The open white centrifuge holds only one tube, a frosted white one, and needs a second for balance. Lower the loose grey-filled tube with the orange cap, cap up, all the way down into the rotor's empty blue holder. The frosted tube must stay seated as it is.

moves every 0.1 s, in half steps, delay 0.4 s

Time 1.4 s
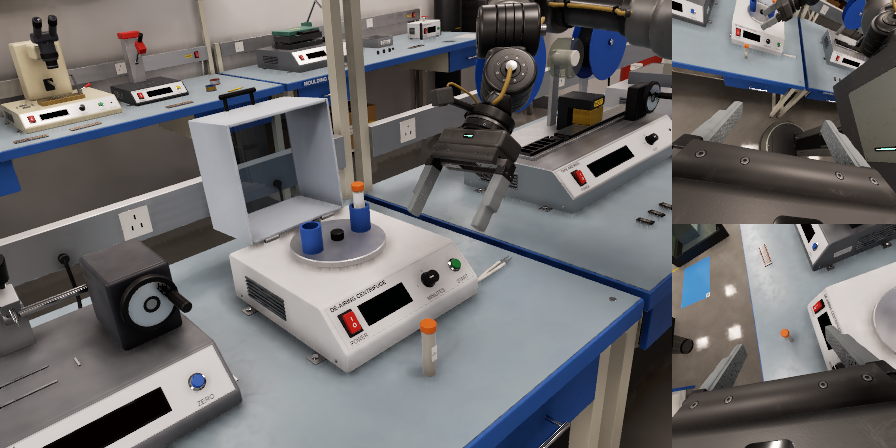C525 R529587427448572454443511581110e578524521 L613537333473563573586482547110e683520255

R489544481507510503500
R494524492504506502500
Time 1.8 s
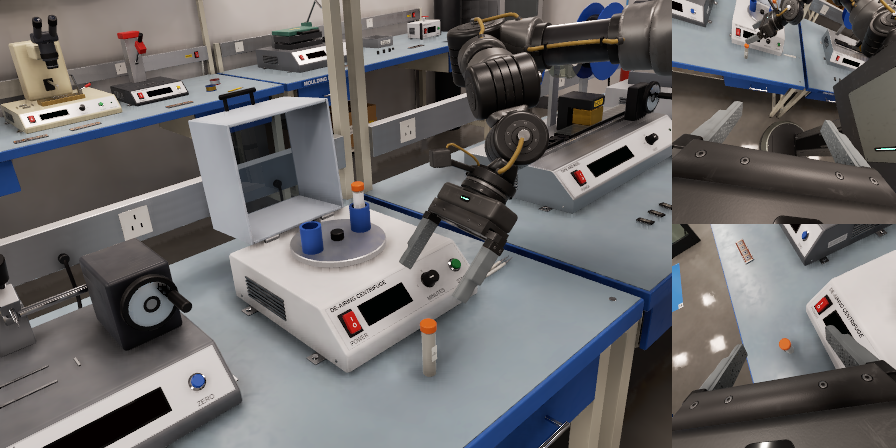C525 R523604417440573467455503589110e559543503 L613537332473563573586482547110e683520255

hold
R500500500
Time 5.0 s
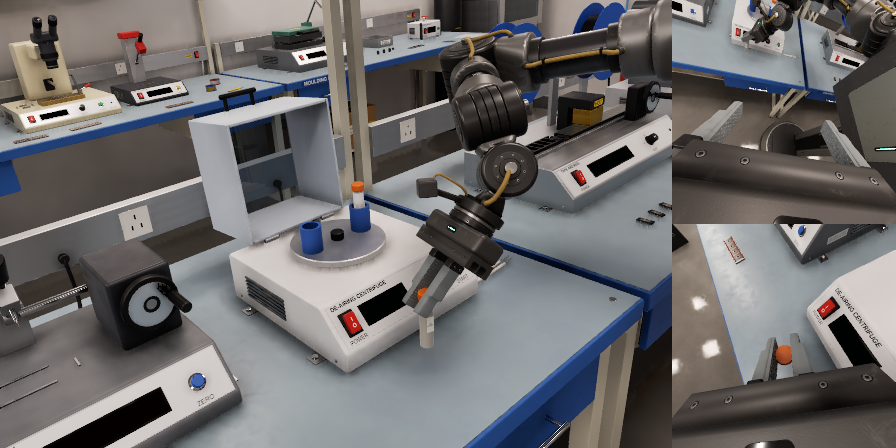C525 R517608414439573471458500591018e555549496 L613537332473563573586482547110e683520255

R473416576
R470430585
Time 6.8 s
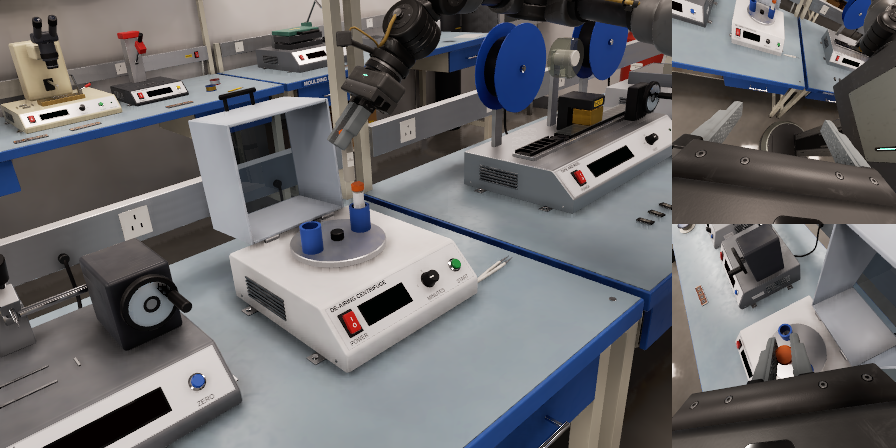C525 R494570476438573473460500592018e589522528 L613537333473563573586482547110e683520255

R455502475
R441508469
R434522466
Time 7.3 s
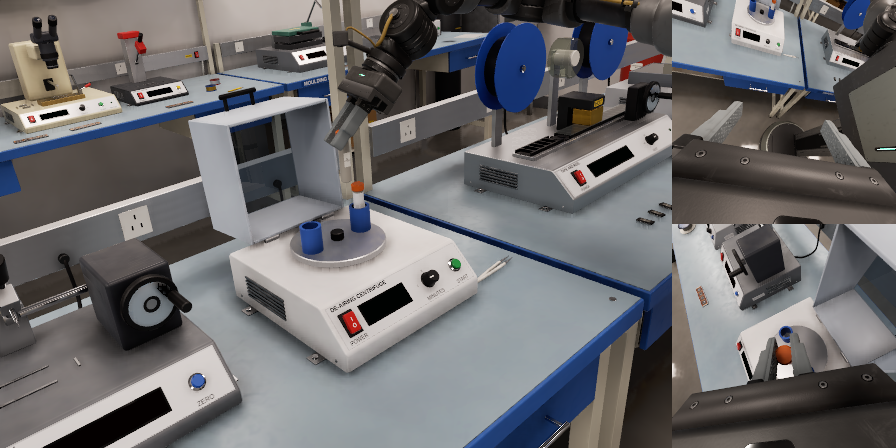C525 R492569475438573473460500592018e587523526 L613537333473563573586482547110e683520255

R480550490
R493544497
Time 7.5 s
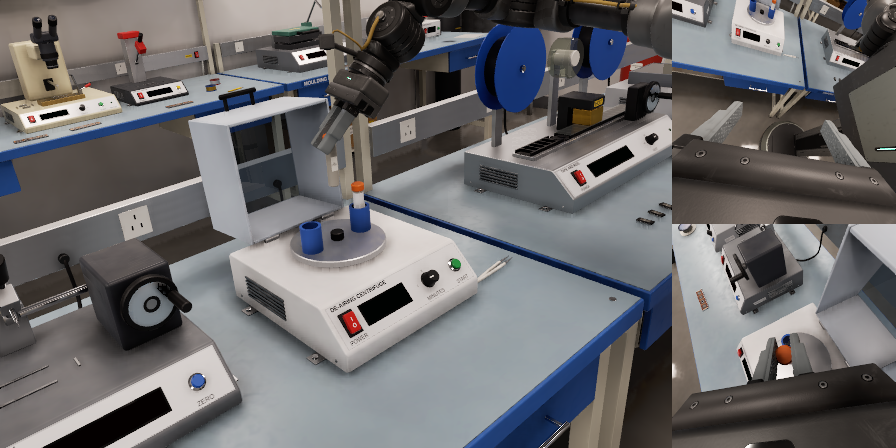C525 R486570472438574473460500592018e581525523 L613537333473563573586482547110e683520255

R500538500
R502534499
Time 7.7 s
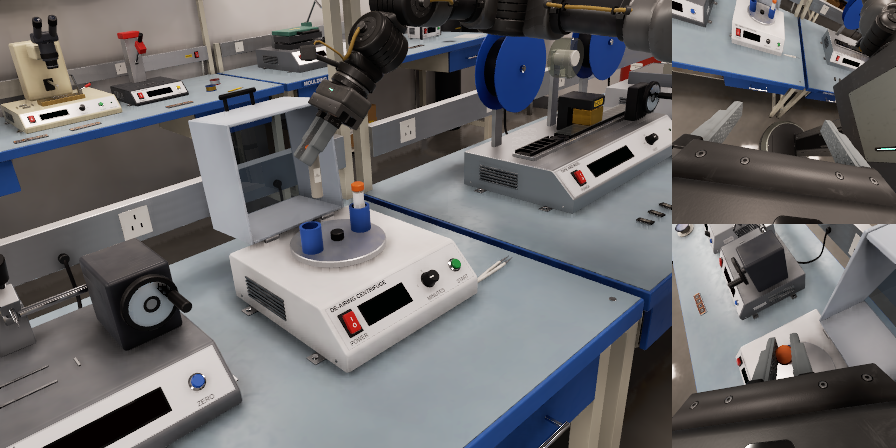C525 R479574468438574473460500592018e574527519 L613537332473563573586482547110e683520255

R502534499
R502534499
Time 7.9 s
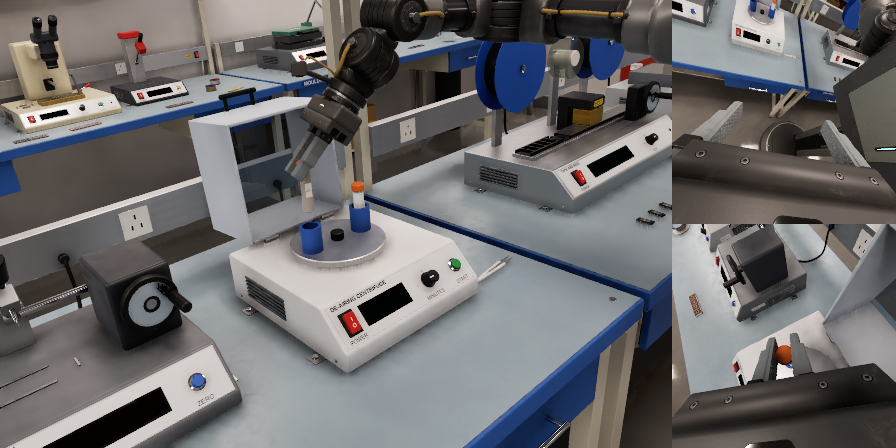C525 R476579467438574473460500592018e572529517 L613537332473563573586482547110e683520255

R501534502
R500530500
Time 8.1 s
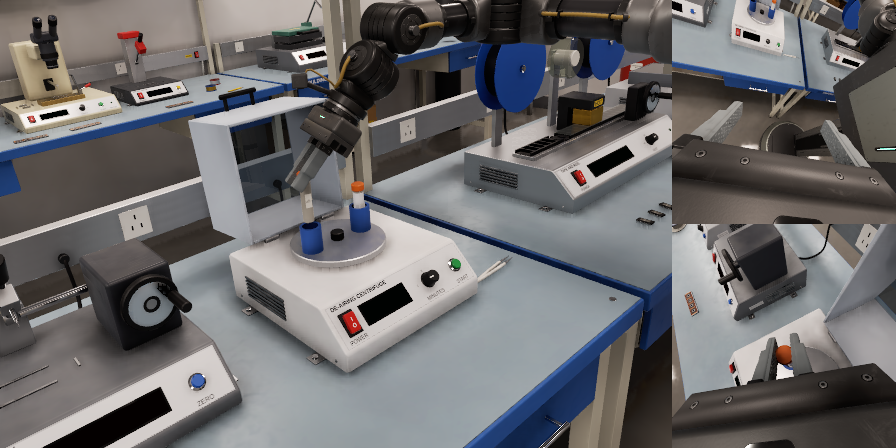C525 R476584467438573473460500592018e572529517 L613537333473563573586482547110e683520255

R500526500
R502522499
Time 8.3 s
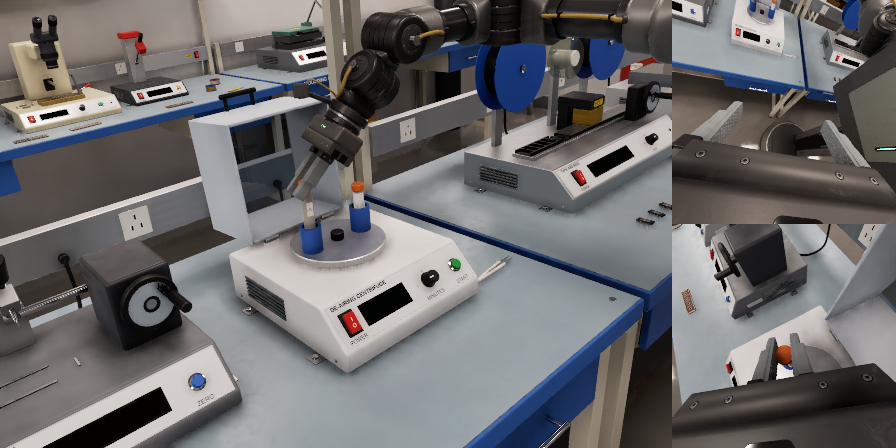C525 R476587467438573473460500592018e572529517 L613537333473563573586482547110e683520255

R502516499
hold
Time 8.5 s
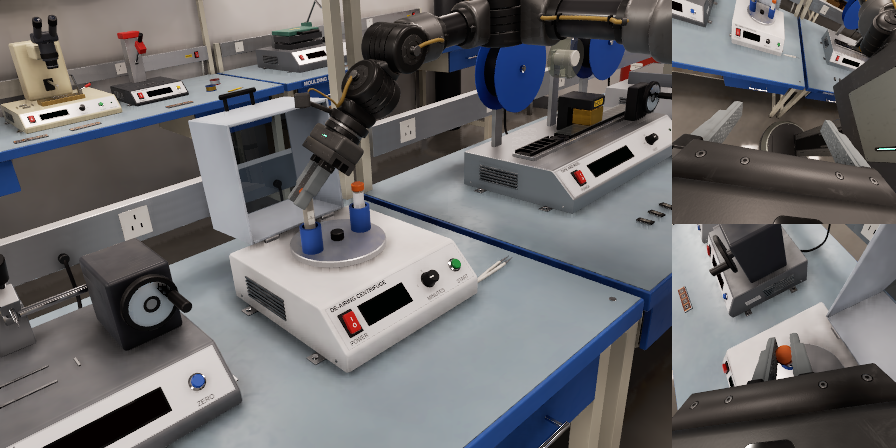C525 R476591467438573473460500592018e572530517 L613537333473563573586482547110e683520255

hold
hold
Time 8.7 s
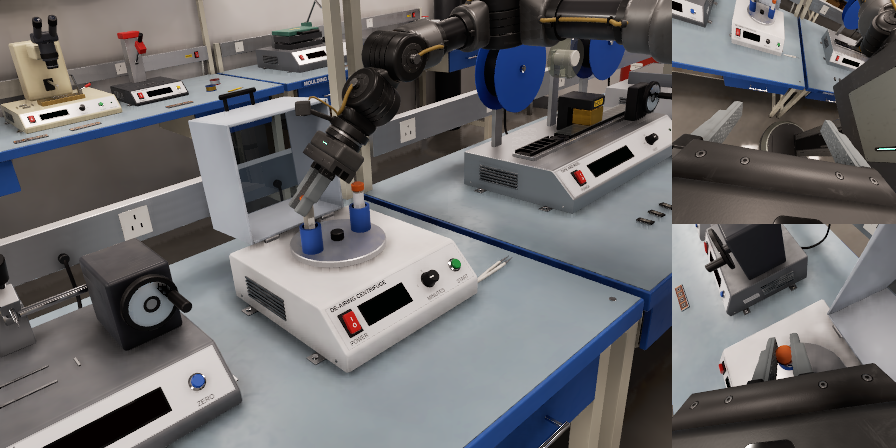C525 R476594467438573473460500592018e572530517 L613537333473563573586482547110e683520255

R500500500500500500528
hold
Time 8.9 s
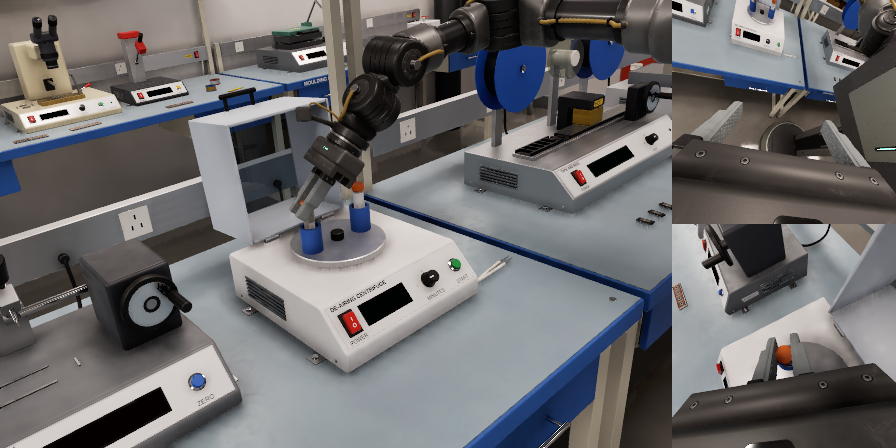C525 R476596466438573473460500592018e572530517 L613537333473563573586482547110e683520255

hold
R501500502
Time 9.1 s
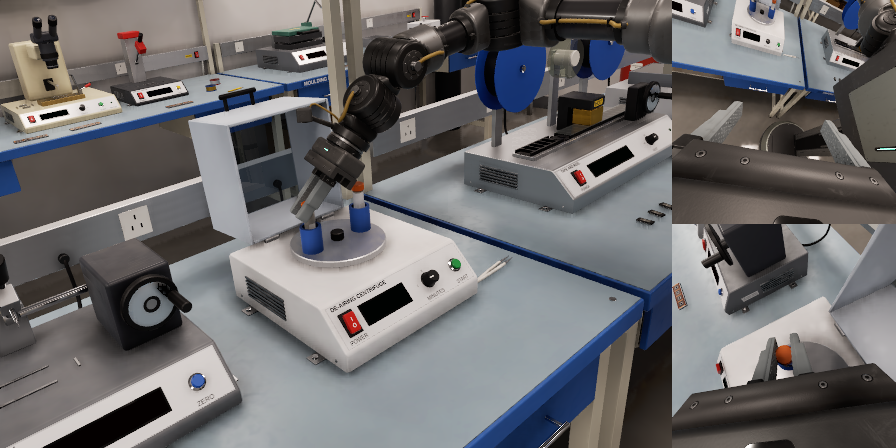C525 R477596466438573473460500592018e572530517 L613537333473563573586482547110e683520255

R501498502500500500540
R507488503500500500540
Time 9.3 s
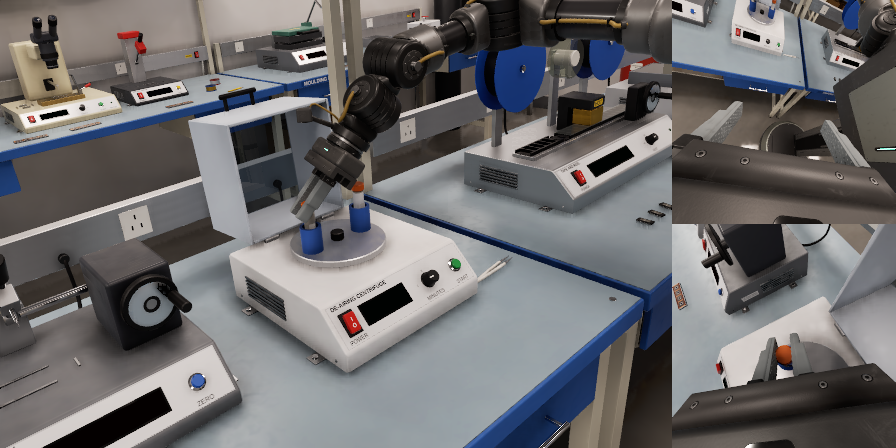C525 R477596466438573473460500592024e572530517 L613537333473563573586482547110e683520255

R513472505500500500540
R528452512500500500535
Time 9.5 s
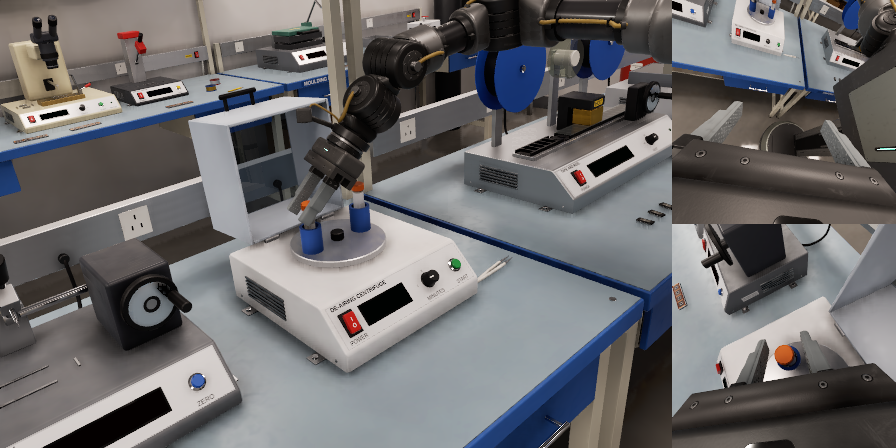C525 R476596466438573473460500592046e572530517 L613537333473563573586482547110e683520255

R543436519
R556424524e554470535
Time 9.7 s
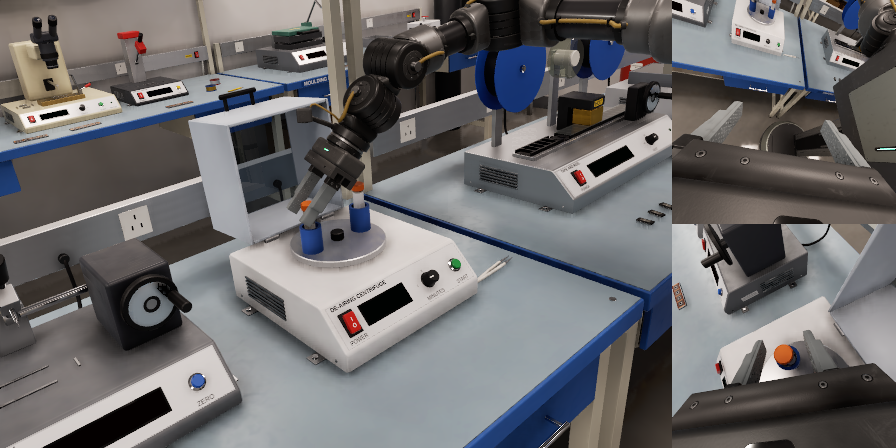C525 R477596467438573473460500592060e572530517 L613537333473563573586482547110e683520255

R566422527e559470534
R567428528e563470533
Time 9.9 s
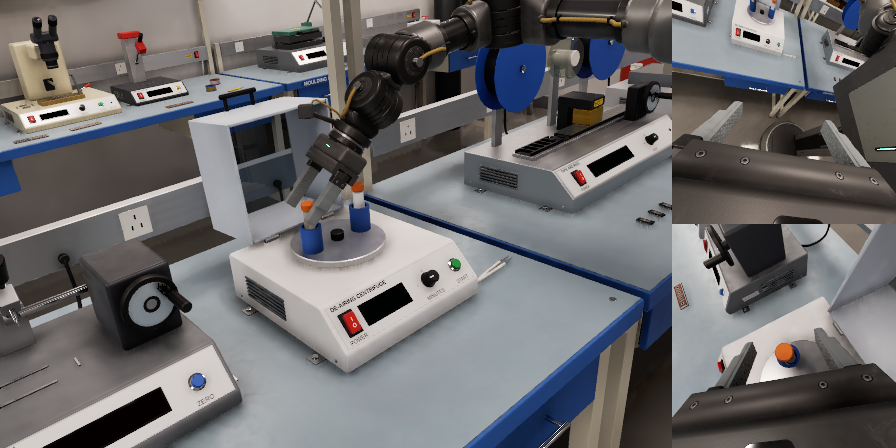C525 R478594467438573473460500592089e573529518 L613537333473563573586482547110e683520255

R561440527e559470527
R546458519e542480517
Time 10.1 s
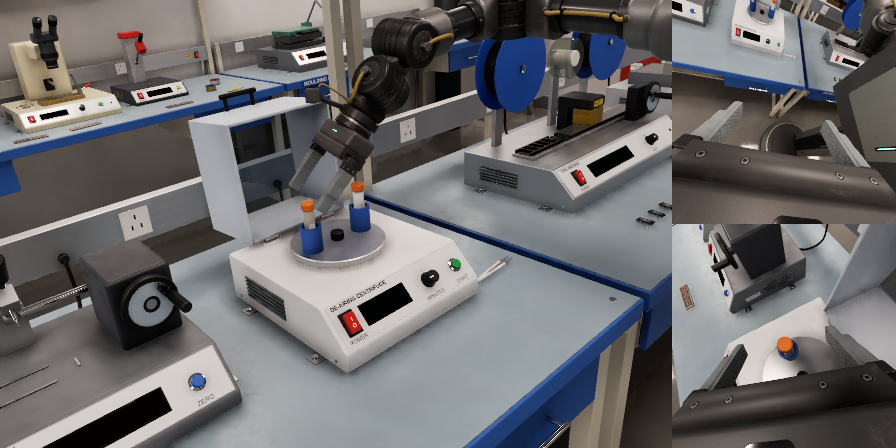C525 R482587469437573473460500592110e577526521 L613537333474563573586482547110e683520255

R529472513
R513486505
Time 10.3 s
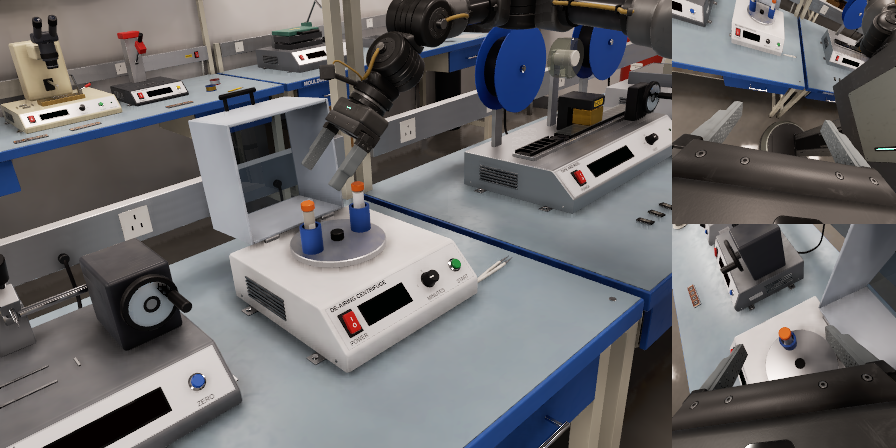C525 R489579472437573473460500592110e583523524 L613537333474563573586482547110e683520255

hold
R500500500
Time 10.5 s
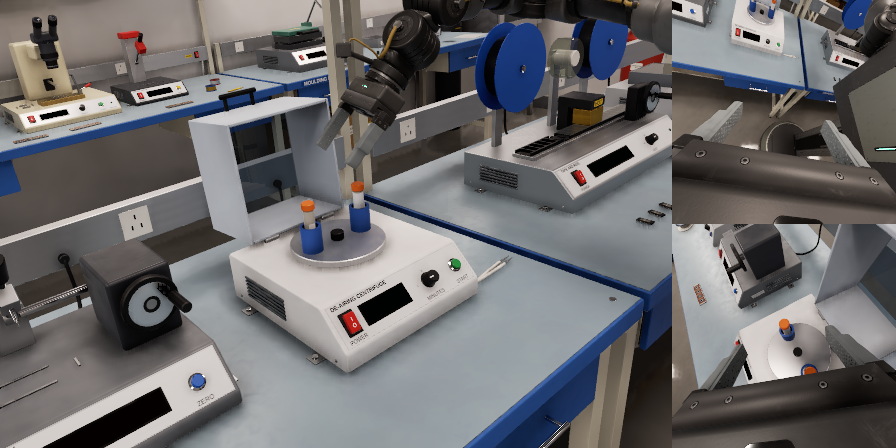C525 R495572475437573473460500592110e590519528 L613537333473563573586482547110e683520255

hold
hold
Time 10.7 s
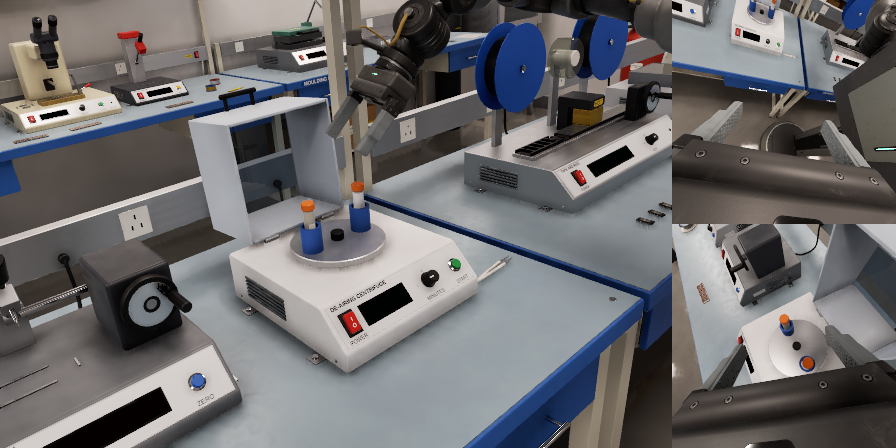C525 R499569476437573473460499592110e593518529 L613537333473563573586482547110e683520255

hold
hold
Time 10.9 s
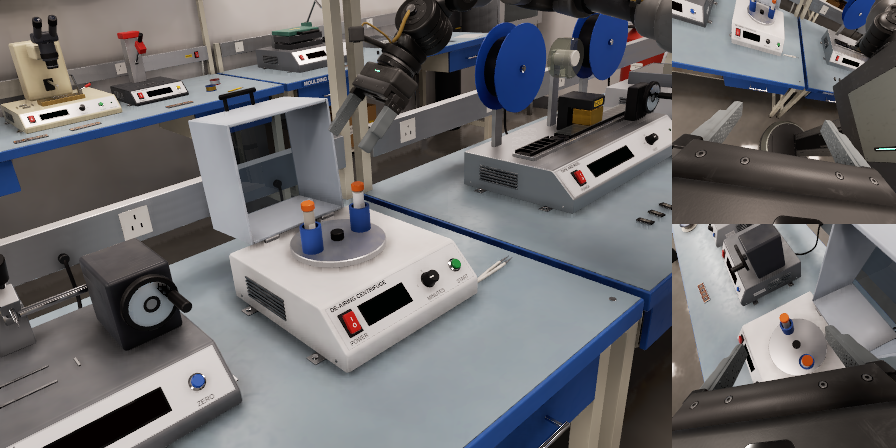C525 R499569476438573473460500592110e594518529 L613537333473563573586482547110e683520255

hold
hold
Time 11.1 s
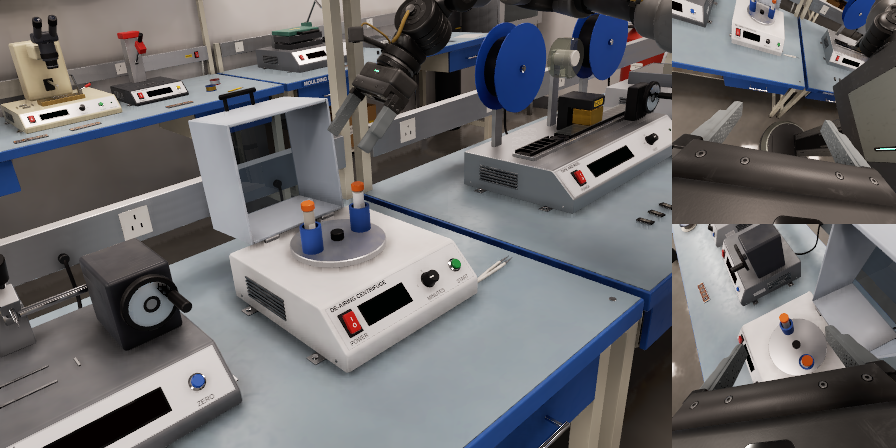C525 R499569477438573473460500592110e594518529 L613537333473563573586482547110e683520255

hold
hold
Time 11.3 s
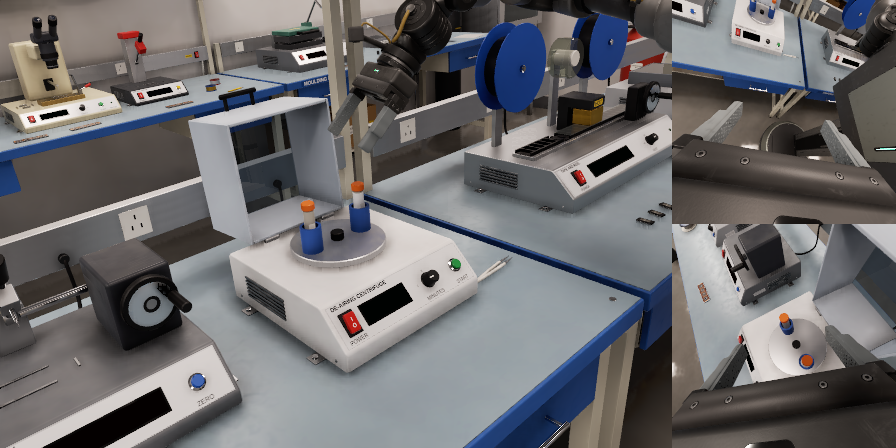C525 R499569477438573473460500592110e594518529 L613537333473563573586482547110e683520255

hold
hold
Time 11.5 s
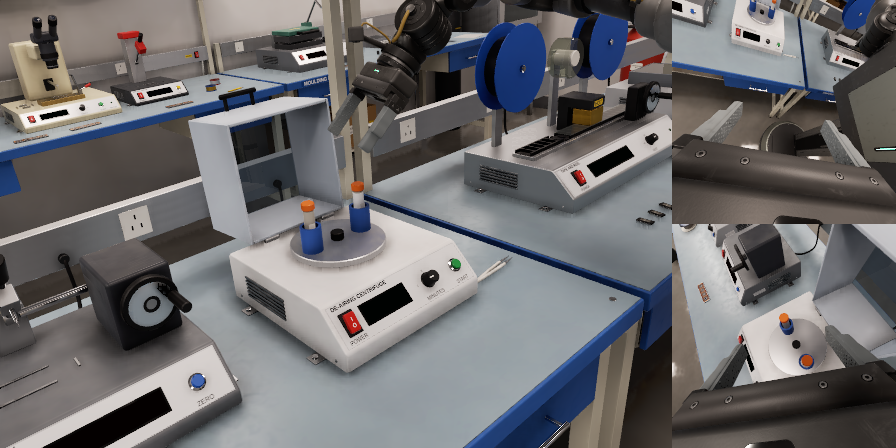C525 R499569477438573473460500592110e594518529 L613537333473563573586482547110e683520255

hold
hold
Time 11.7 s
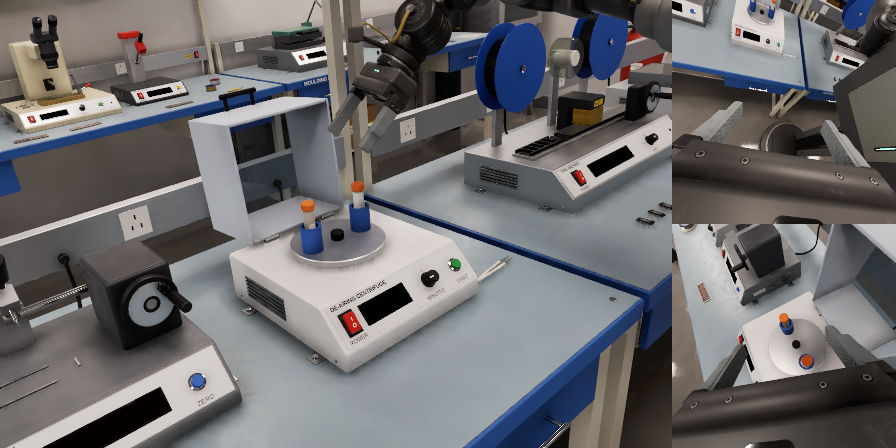C525 R499569477438573473460500592110e594518529 L613537333473563573586482547110e683520255

done
